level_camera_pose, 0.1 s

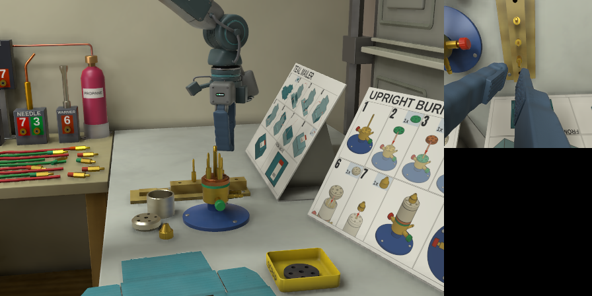R 6 317 1175, 0 100 -1, 20 1 98, 16. Base. Camera 427, 0 26 96, 100 1 0
R502579544500600499520501598016 B500500500

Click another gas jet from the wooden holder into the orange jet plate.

R502581545500600500519500598016
